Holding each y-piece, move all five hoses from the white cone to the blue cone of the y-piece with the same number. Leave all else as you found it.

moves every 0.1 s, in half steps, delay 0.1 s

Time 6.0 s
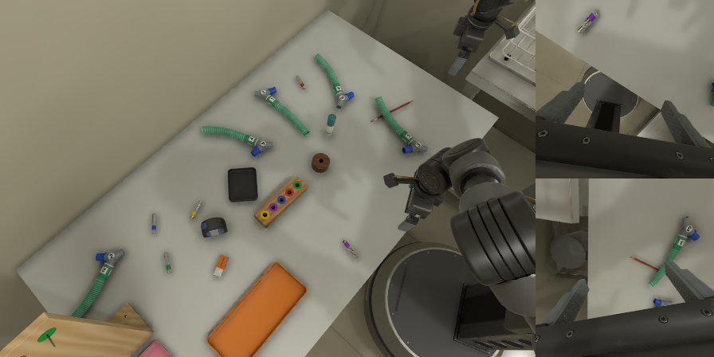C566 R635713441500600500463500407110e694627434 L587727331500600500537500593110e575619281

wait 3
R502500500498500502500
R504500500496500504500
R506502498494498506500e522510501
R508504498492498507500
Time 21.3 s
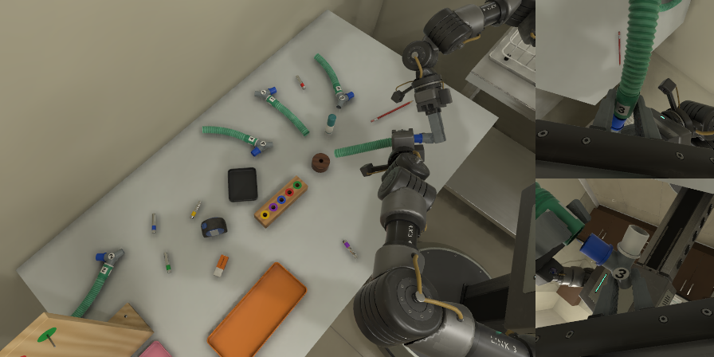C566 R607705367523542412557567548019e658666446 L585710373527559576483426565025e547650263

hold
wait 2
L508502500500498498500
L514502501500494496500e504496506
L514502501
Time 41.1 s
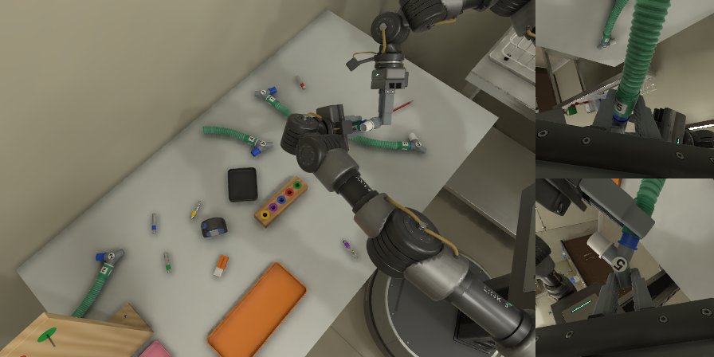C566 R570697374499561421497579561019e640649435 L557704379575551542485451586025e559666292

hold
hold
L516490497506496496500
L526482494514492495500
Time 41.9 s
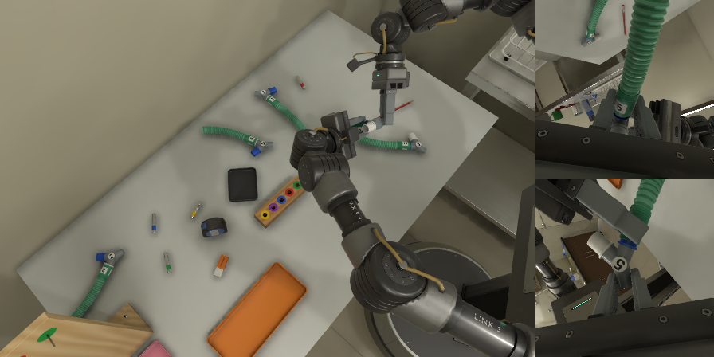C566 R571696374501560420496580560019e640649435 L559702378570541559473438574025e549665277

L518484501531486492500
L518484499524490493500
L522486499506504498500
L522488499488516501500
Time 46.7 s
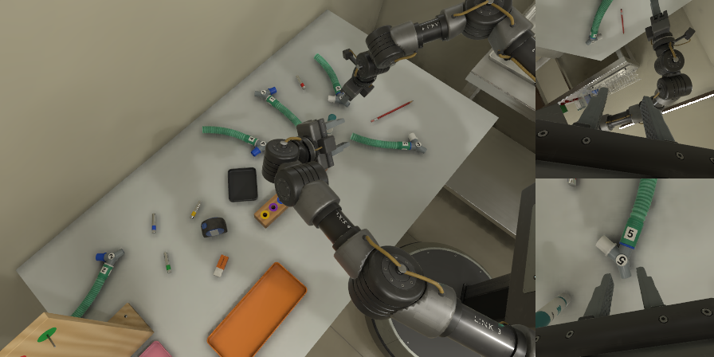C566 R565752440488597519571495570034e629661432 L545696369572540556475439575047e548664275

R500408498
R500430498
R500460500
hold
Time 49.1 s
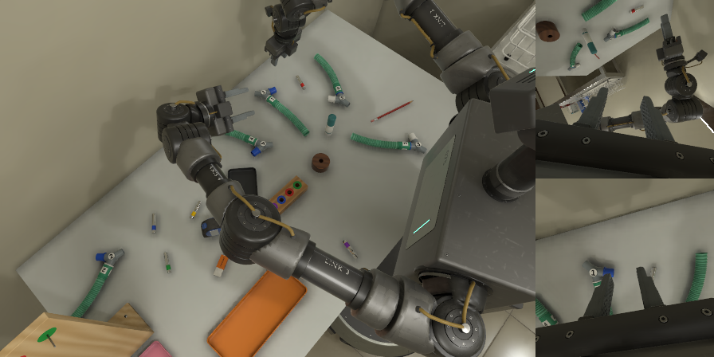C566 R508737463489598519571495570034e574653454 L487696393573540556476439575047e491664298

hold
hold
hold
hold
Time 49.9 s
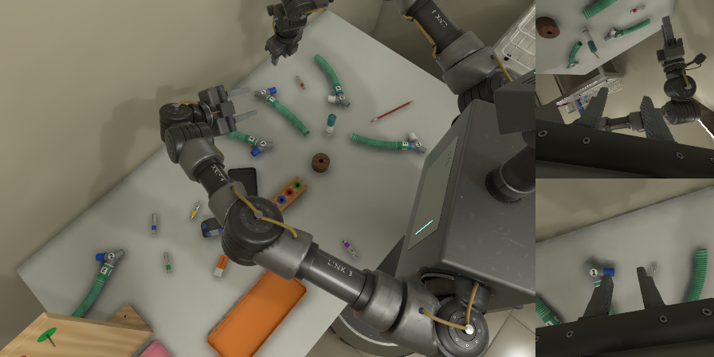C566 R507737463489598518578497563042e573654454 L488696393571541557468446578047e490663297

R480506495490556507500e475500482 L507510510460468467500
R481506491490562507500e477502483 L511512513456464465500
R480504493490562507500e477508485 L513512513456462463500
R481506491490562507500e479514487 L511512511458462461500
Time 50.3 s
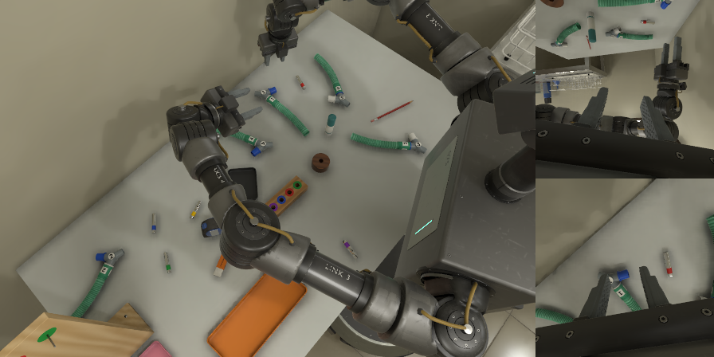C566 R502738462491598515597505526042e568655450 L491698396566542562439481577047e489664295

R481508491490562505500e475506480 L509512511458462461500
R483508489490562505500e475504480 L509512511460464462500
R483506489492562506500 L511512513460464462500
R483508489492564504500 L511512513460462460500
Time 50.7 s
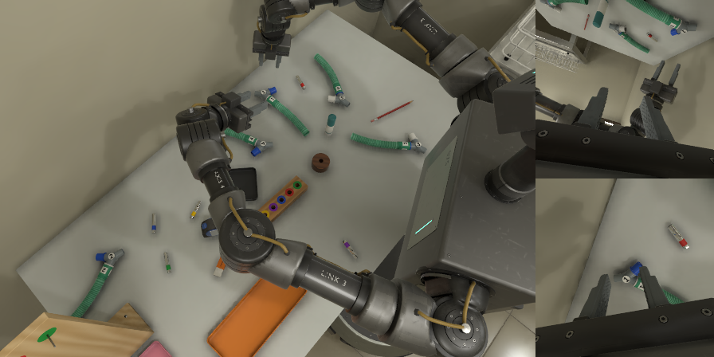C566 R499740460493599512599509486042e564656448 L492701398562542566423517561047e488667294

R483510489492562504500e475510478 L511512513462462460500
R483510487492562504500e475510478 L511512513465462458500
R485508489492562504500e477512481 L511512511467462458500
R485510487492564502500e475512476 L511510511467462456500
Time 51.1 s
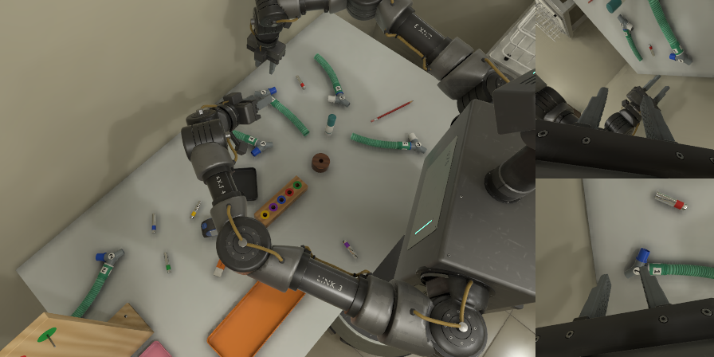C566 R495742457495600508579509439042e557660442 L495704401555543571422557525047e488675293

R485512489492564502500e475514476 L509512513467462456500
R483514487494564502500e474516474 L511512513467462454500
R485516487494564500500e476516474 L511512513469460454500
R487516487494562500500 L511512513471460454500
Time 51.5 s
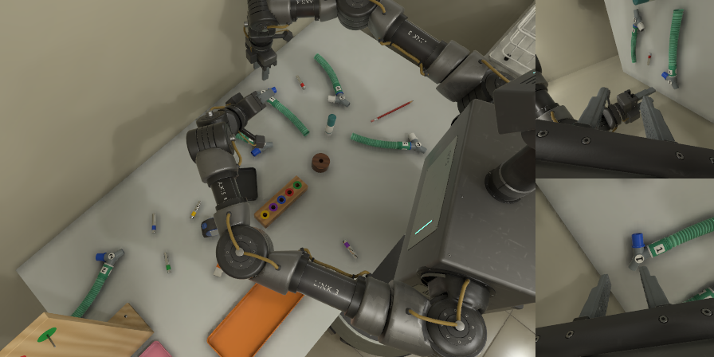C566 R492745455497600505548506412042e553662439 L497706403550544575440580493047e488680293

R487518485494562500500 L511512511471462452500
R487522483494562500500e478524475 L511512511471462452500
R489528483494560498500e476524474 L509510513475462454500
R495532486496548498500e485522483 L509508511480470463500
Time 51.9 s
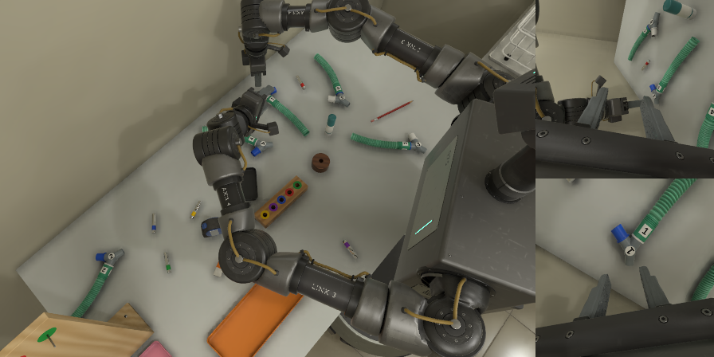C566 R489749452499600501505501400042e548667433 L499708406543545579475589463047e488688293

R499532488498532500500e498520496 L506506506487482475500
R500522492500516500500e500512504 L504502502495492488500
Re500502504 L502502500498496496500
hold
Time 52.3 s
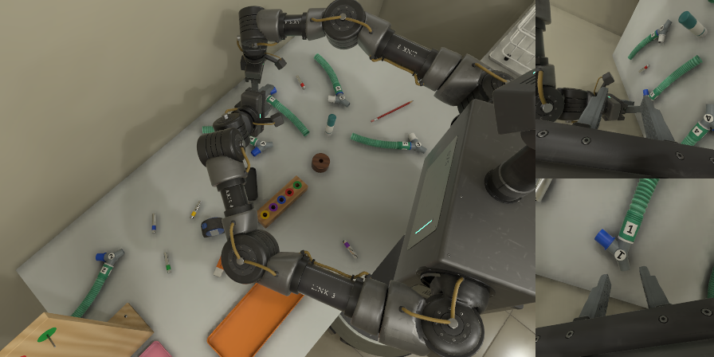C566 R489754450500600500484500401042e546671431 L500710407540544580495588454047e489693293

L500498498
hold
hold
R500524502500498500500
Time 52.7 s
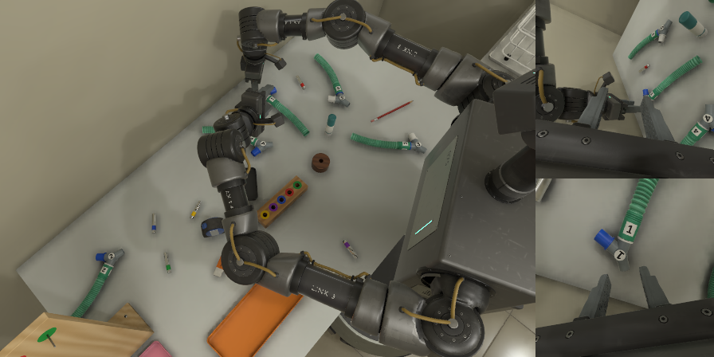C566 R489754450500600500484500401042e546671431 L500710407540544580495588454047e489693293

R500548502
R500560500
R498550502
R500538500
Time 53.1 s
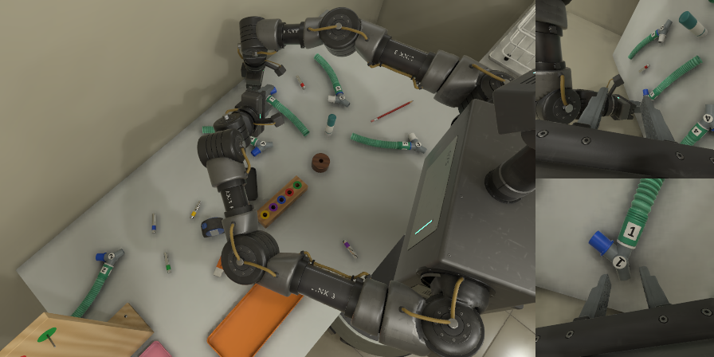C566 R489765451500600500485500401042e545678429 L500710407540544580495588454047e489693293

R500524498500498500460
R500510500500500500460
R500504500500500500460 L500500500
hold
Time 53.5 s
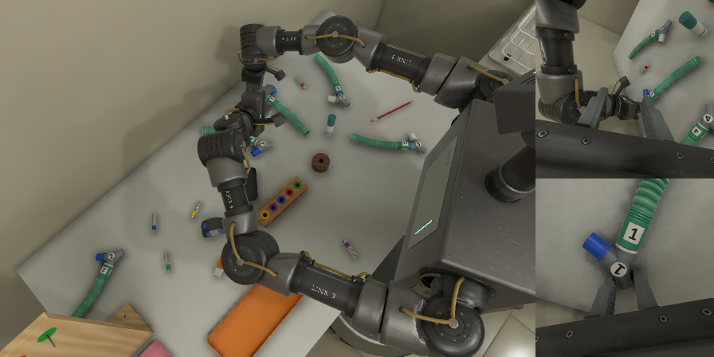C566 R489768450500600500485500401020e544681428 L500709407540544580495589454047e489693293

hold
hold
R500496500
R500476500
R500448500
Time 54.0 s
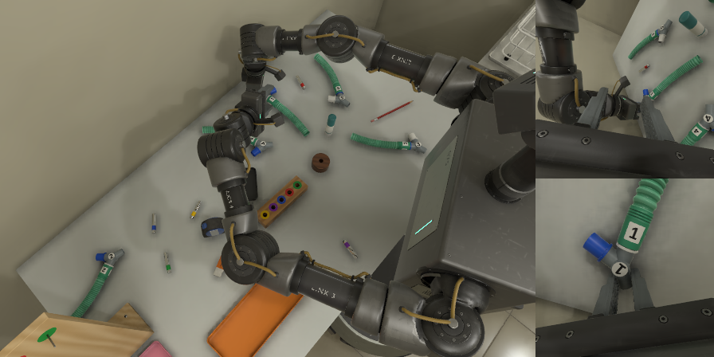C566 R489767450500600500486500401019e544681428 L500710407540544580495589454047e489693293

R498416496496500502500
R495396488490498501500 L500498498
R496390470484498501500e506426500
R497396450476496503500e516420507 L498496498
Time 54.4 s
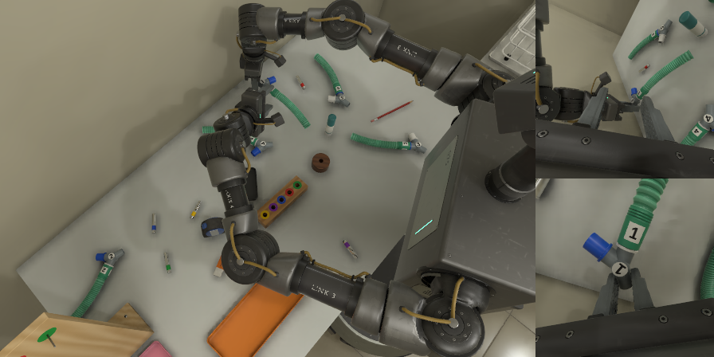C566 R488747448499600494487494401019e546667430 L500709407540544580495589454047e489693293

R504402434470496502500e527422518
R509408422464496504500e531434522 L500496500
R511414411460494506500e536446528 L500498500
R512420409460494506500 L498498500
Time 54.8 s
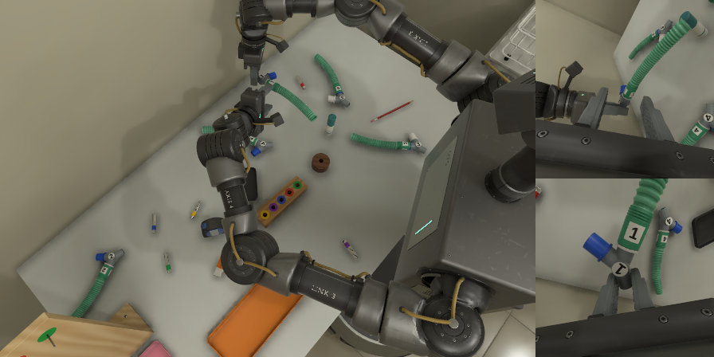C566 R488730435497597475489474404019e550655433 L500709407540544580495589454047e489693293

R511440423466496504500
R508460442474498502500e525488524
R504480468486498501500e515490513
R503492490494498502500
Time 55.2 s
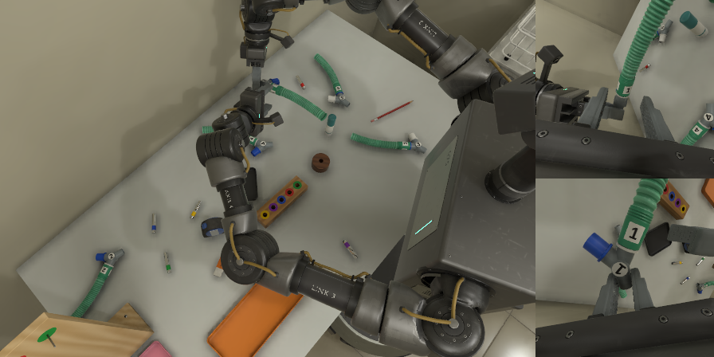C566 R490719421495589455493455411019e557649438 L499709407540544580495589454047e489692293

R500500498 L500500498
hold
hold
hold
L509508517500500502500
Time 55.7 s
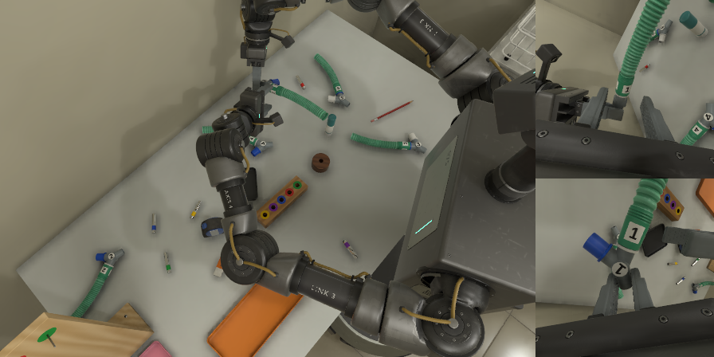C566 R490718420494588454494453412019e558649439 L499709407540544580495589454047e489692293

L516516533500498502500
L521522545498498502500
L523524549
L520520539
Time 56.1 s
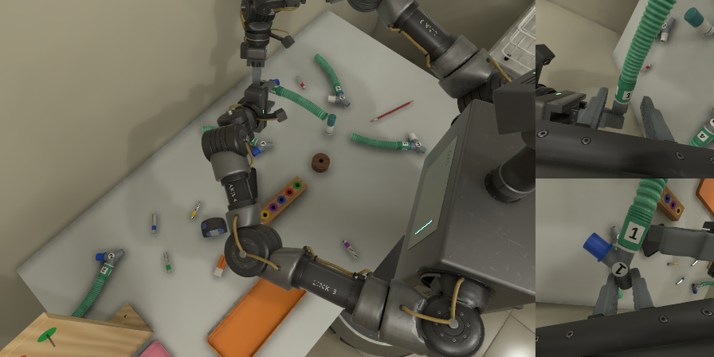C566 R490718420494588454494453412019e558649439 L502712412539545580494588453047e492693298

L514516527
L505508512
hold
hold
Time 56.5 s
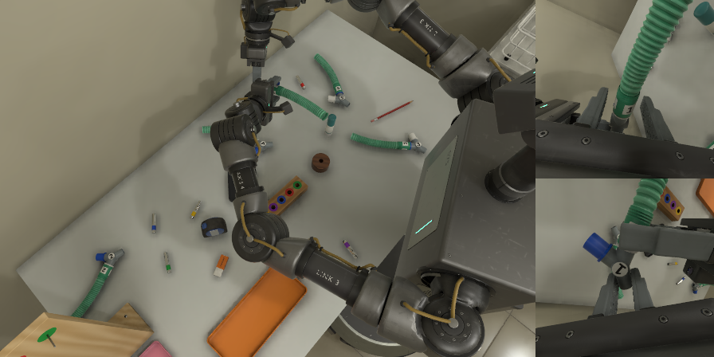C566 R490718420494588454494453412019e558649439 L505715418539546580494588453047e495693304

L500498500500500500460
L500498500500500500460
L500500500502500500460
L502500498502500500460
L500500498500500500472
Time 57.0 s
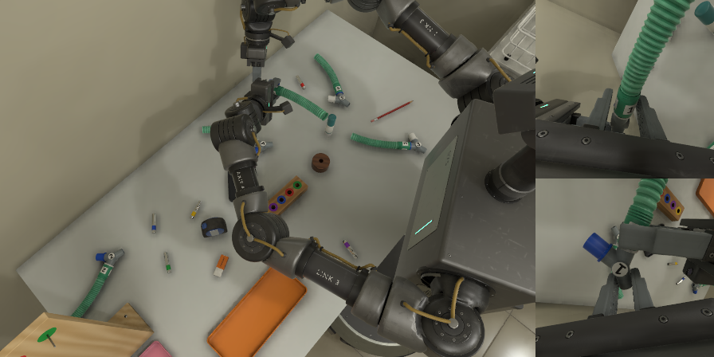C566 R490718420494588454494453412019e558649439 L505715419539545580494588453026e495694303

hold
L502498498
L510496495
L517494489500502500500
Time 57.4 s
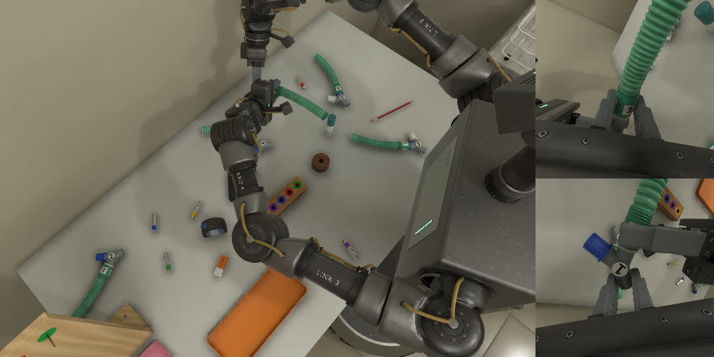C566 R490718420494588453494453412019e558649439 L505715418539545580494588453025e495693303

L523492483500504498500
L529490482500506498500
L533490482500508498500
L533490484
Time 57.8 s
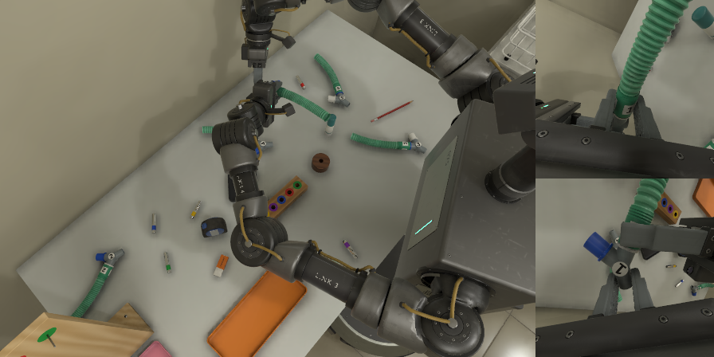C566 R491718419496588452493452413019e558649439 L506714417538545581495588453026e494695301

L529492486
L513496491
L506498494
hold
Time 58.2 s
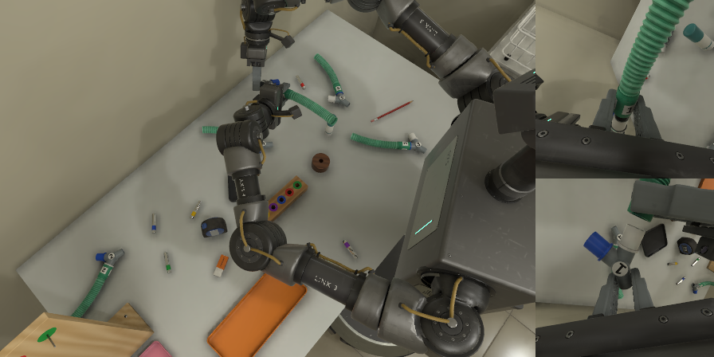C566 R490718420494588454494453412019e558649439 L512713414541545579494588453025e493696300

hold
hold
R502500500500508496500 L502502506500490504500
R502500502498516492500 L505506512501478510500
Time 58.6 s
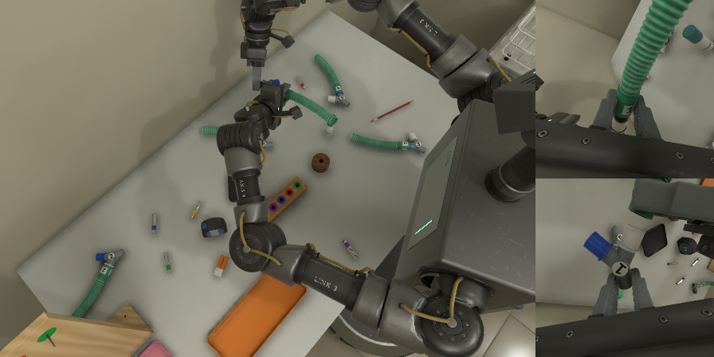C566 R490718420494588454493453412019e558649439 L512713414541545579494588453025e493696299

R502502504497524486500 L507510518501466516500
R502504506497530484500 L507512522501458518500
R502504506499532482500e502496500 L505512524501454518500
R502502506499532484500 L500514526501452518500
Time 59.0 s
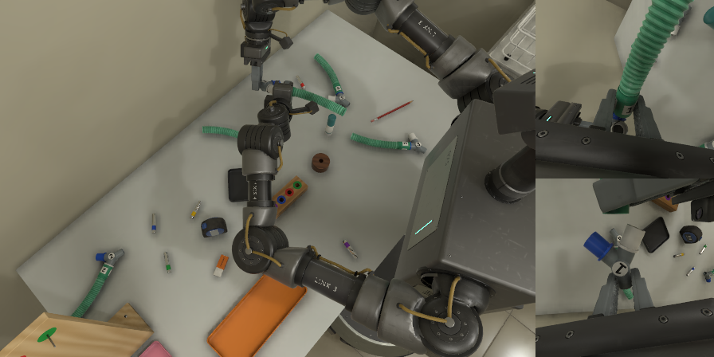C566 R490719421495588453470454417019e557650439 L513716419510548587497588452025e495702300

R504500504497530484500 L498512526501450516500
R504502504497530484500 L495510522501452512500
R502502504499524488500 L495508518502462508500
R502502502498516492500e504496502 L495504512500472506500
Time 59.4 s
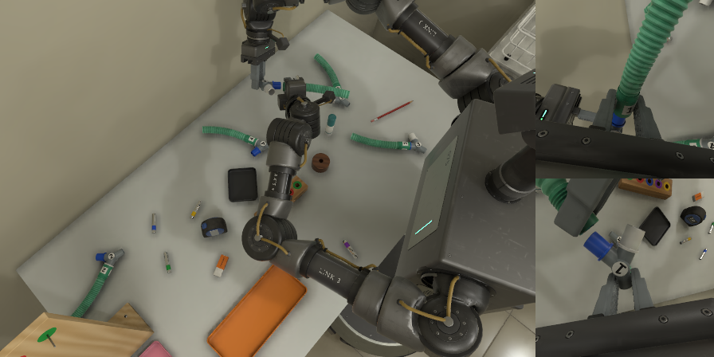C566 R491719422495588453450457425019e557651439 L512717423481547586504588453025e499704306

R502500500498508496500 L498502506500484502500
hold
hold
hold
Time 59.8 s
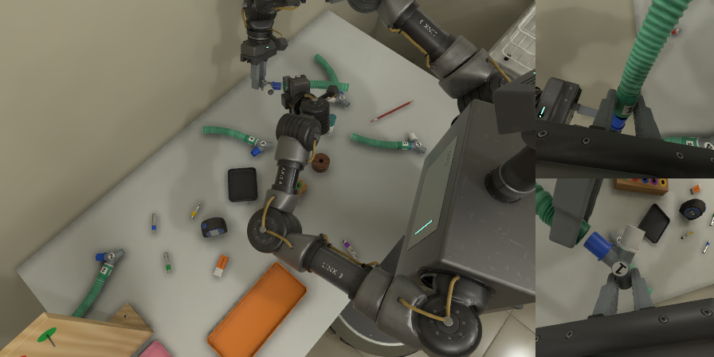C566 R491720422495588452445458428019e558650440 L512718424472547584507588453025e502705310

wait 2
R500500500 L496498498500498496500
L492498498500498494500
R500500500 L492498500498498494500
L494498500
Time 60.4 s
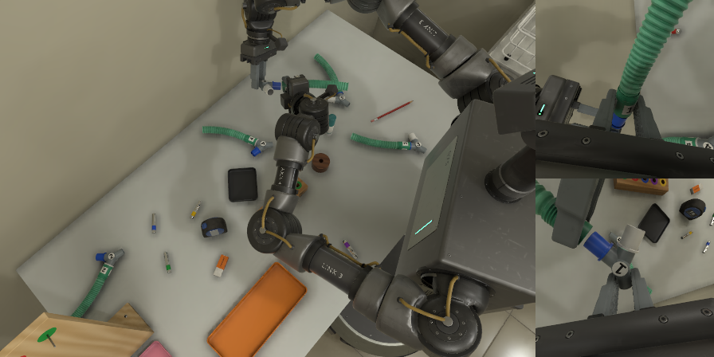C566 R491720422495588452445458428019e558650440 L511718424472547584509588454025e502705310

L496500500500500500500
L496504498500502504500
L496504496500504508500
L496502496501506512500
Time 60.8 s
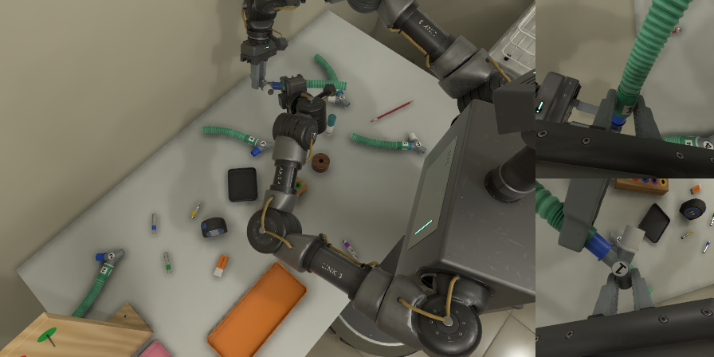C566 R491720423495588452445458428019e558650440 L510718424472548583510588453025e502705309

R502500500500500498500 L492502498501510518500
L488500499497512522500
L486500499479506515500
L486500497466500506500
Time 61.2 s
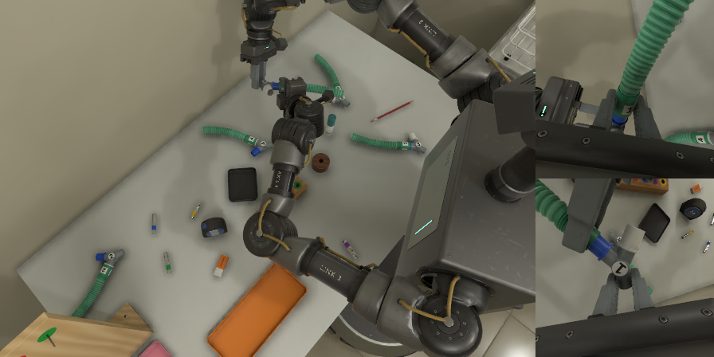C566 R491720423495588452445458428019e558650440 L508719424472546585494587451025e500701309

L490500499472498500500
hold
L492500498
hold
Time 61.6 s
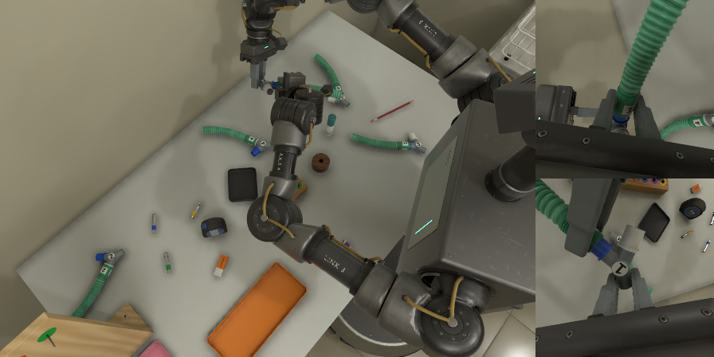C566 R491720423494588452445458428019e558650439 L507719424472558577493578438025e502696314

R502500498
hold
hold
L480498501508500500500
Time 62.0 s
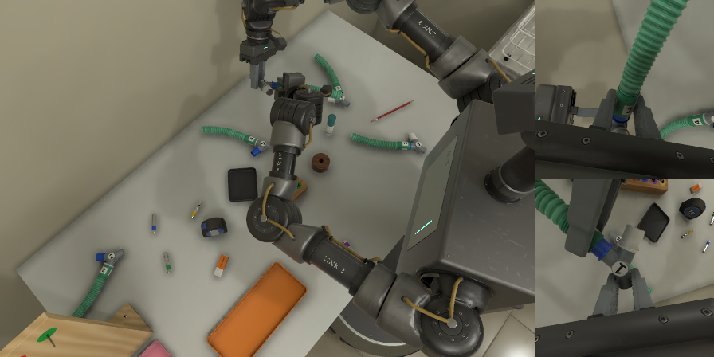C566 R491720423495588452445458428019e557650439 L507719423472558577494578438025e502696314

L468498500518500499500
L466496500528500500500
L468496500536498500500
L472496500540498498500
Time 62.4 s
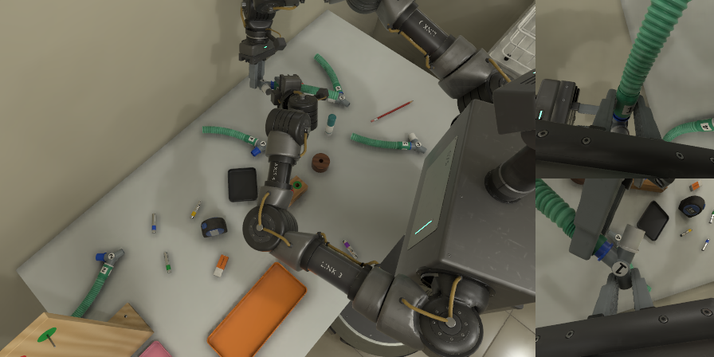C566 R490719423493588453445458428019e557650439 L505718424474549583493585447025e499700308

L474496500540498498500
L474496498534496500500
L474496498526496500500
L474498498504494500500
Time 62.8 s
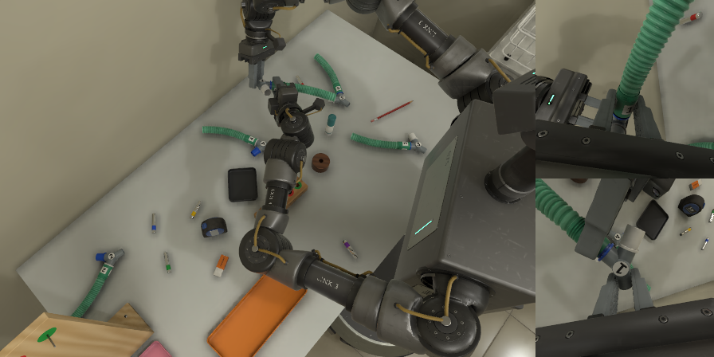C566 R489719423493588453445458428019e557650439 L504717424476527593493595470025e497711298

L474502498482494501500
L474504498466492502500
L478504499464492502500
L498504498474492500500
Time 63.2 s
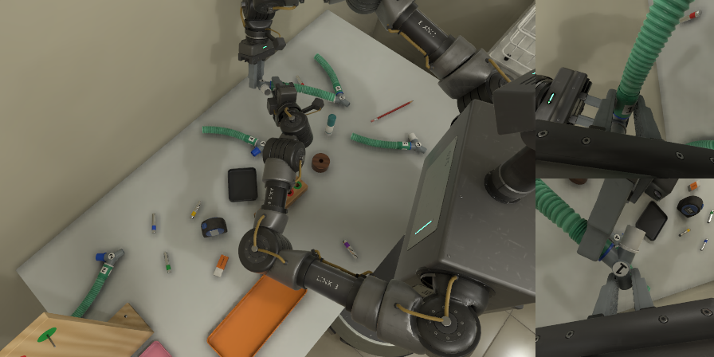C566 R489719423493588452445457429019e557651439 L503717424475536590493592461025e497705302

L518504497
L518504497
hold
hold
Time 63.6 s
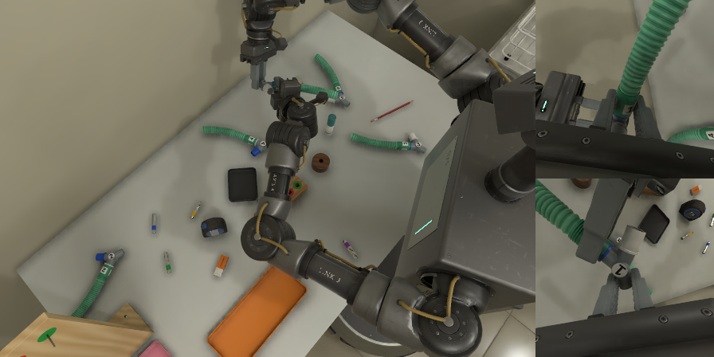C566 R491720422495588452445458428019e558650440 L505718424472543586494588454025e499704305

L508500498
hold
L506500498500502500500
L500500500502502500500
L498500500502500500522
hold
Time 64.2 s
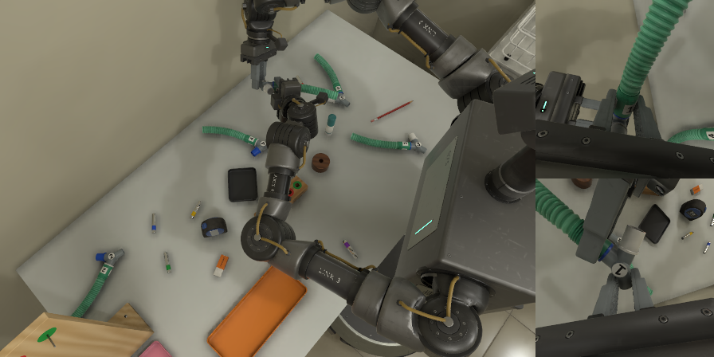C566 R491720422495588452445458428019e558650440 L505718424473542586493589454025e498704305

hold
hold
L500498500
hold
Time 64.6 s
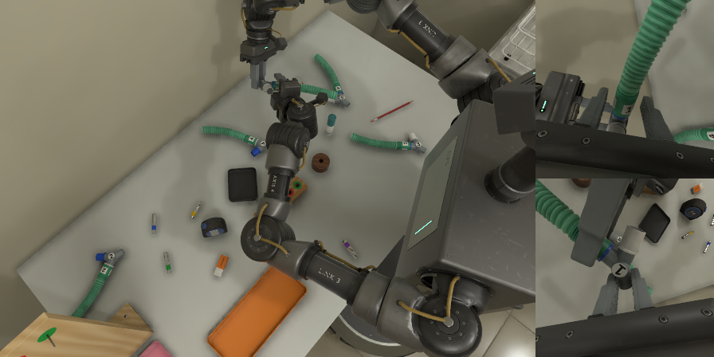C566 R491720423495588453445458428019e557650439 L505718424472542586494589455047e498705305

L505492488
L512482465
R500504506504502498500 L520470437e480494467
R499510518508504496500 L527458414e474488460
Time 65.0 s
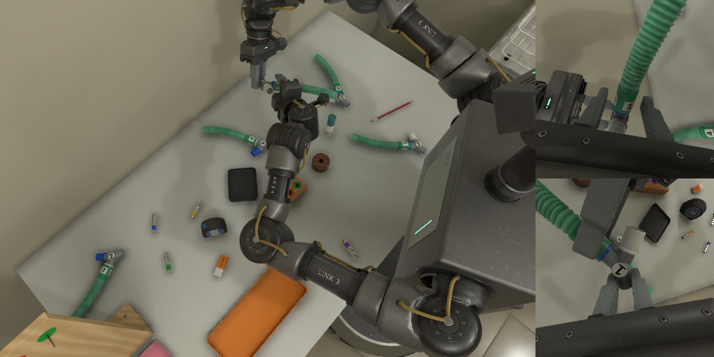C566 R491720423495588453445458428019e557650439 L506716419472542586494589455047e496704301

R497528544520510493500 L523462421
R493552580535516490500 L513478457
R492574602545522487500 L505492488
R493586608547524487500
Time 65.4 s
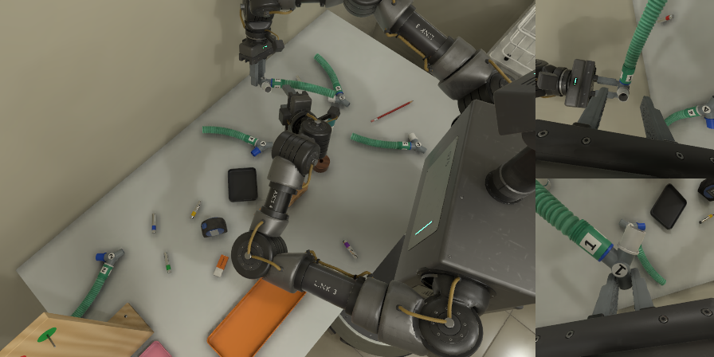C566 R491725431496594465438470427019e554651436 L510710406472542587493589455047e493703297

R498594596545524491500
R499600580540520494500
R504606560532516496500
R508604537522510497500
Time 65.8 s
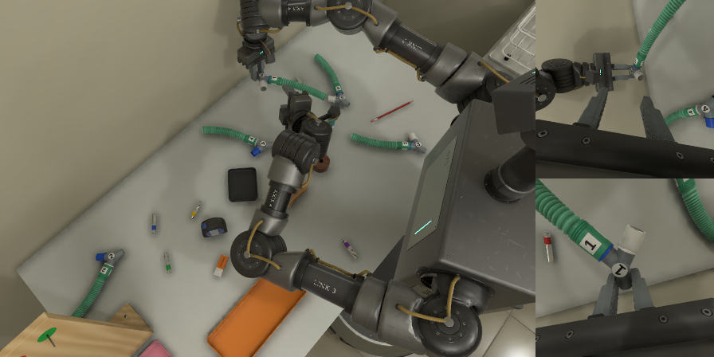C566 R490744451501600495426497433019e547663431 L510709407472542586494589455047e493702297

R507592516512506499500e496566500
R504572504e494560494
R502550500
R502530500 L500500498
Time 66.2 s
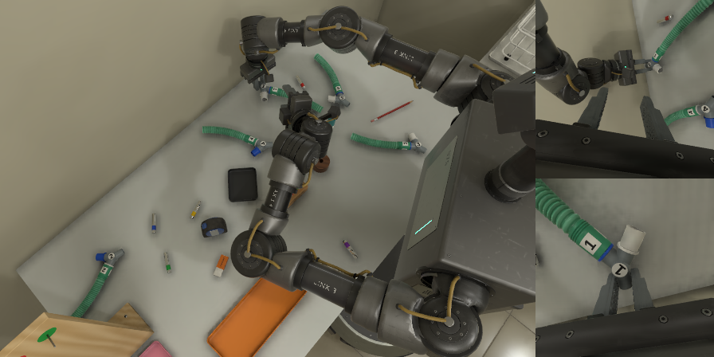C566 R491763456502600505422505437019e545676430 L510710407472542586494589455047e493702297

R500516498500500500515
hold
hold
hold
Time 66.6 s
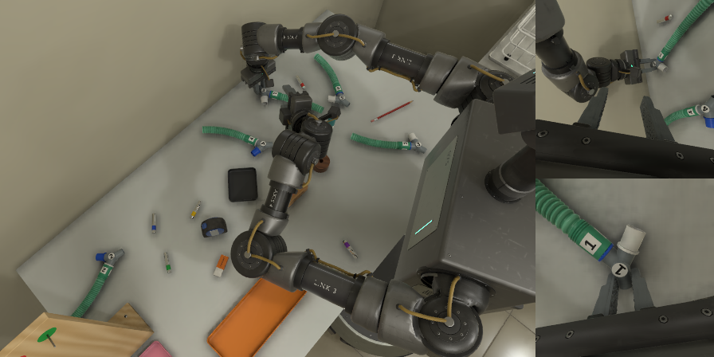C566 R491767456502600505422505437033e545680429 L510710407472542586494589455047e493702297

hold
hold
R500492500
R500478500
R500462500
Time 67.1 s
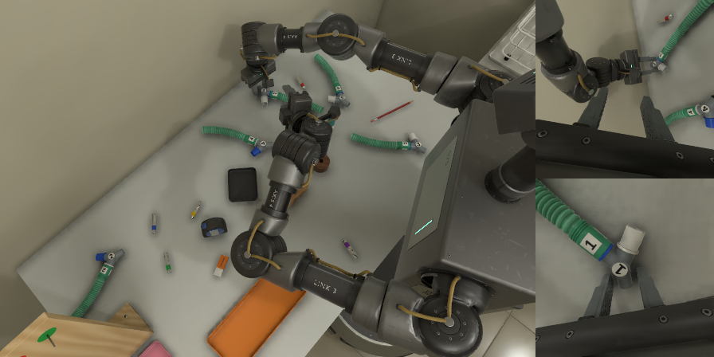C566 R491766456502600505422505437034e545679429 L510710407472542586494589455047e493702297

R500448500
R502446500
R502454500
R502470500
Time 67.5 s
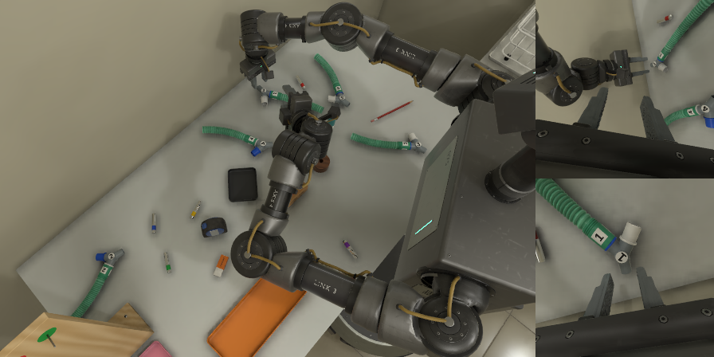C566 R491757456502600505422505437034e546673430 L510710406472542586494589455047e493702297

R500486500
hold
hold
hold
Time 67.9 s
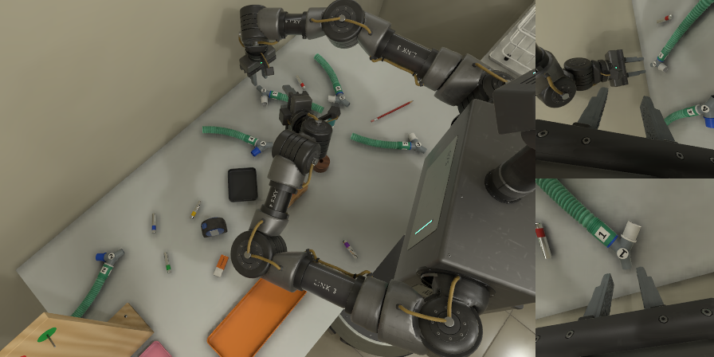C566 R491754456502600505422505437034e546671430 L510710406472542586494589455047e493702297

R515486483500490500508 L498500496502498494500
R526472466498476500500 L496500492505496486500
R529462456498456502500 L493500488508494474500
R527468450498440502500e542450539 L489500481510492463500
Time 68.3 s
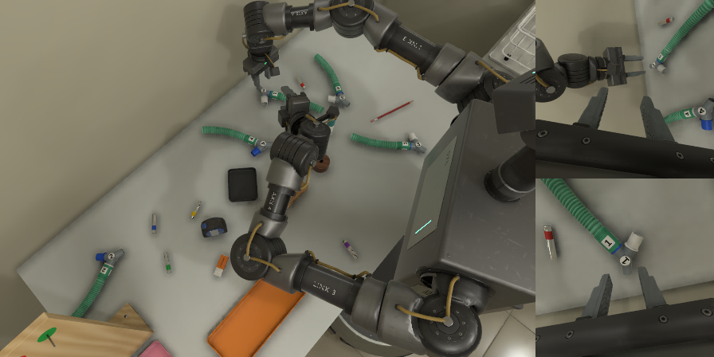C566 R495749451501600505434504425042e553664439 L509710405474542587504590457047e493705295

R521474451498434502500e532456526 L485502477513492457500
R515482457498432502500e521466515 L483502477513492457500
R510486463500430502500 L483502479511490457500
R510488465500430502500 L485502481511490457500
